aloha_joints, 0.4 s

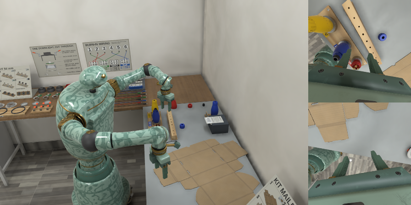R joints 124 37 -109 62 -109 112 -61, 639 -319 181, 1 0 -100, 73 -68 0, 66. L joints 119 58 -96 111 139 -115 -21, 485 282 148, -2 0 -100, 93 -37 -2, 49. Torso joints 210. Base. Camera 941 -1133 1045, -31 81 -49, 94 32 -6
[2.085, 1.018, -1.678, 1.939, 2.427, -2.015, -0.358, 0.45, 2.172, 0.642, -1.898, 1.081, -1.907, 1.950, -1.057, 0.60, 0.210, 0.000, 0.000, 0.000]

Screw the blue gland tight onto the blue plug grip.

[1.954, 0.880, -1.737, 1.643, 2.231, -1.820, -0.054, 0.45, 2.171, 0.642, -1.898, 1.080, -1.907, 1.950, -1.058, 0.60, 0.210, 0.000, 0.000, 0.000]
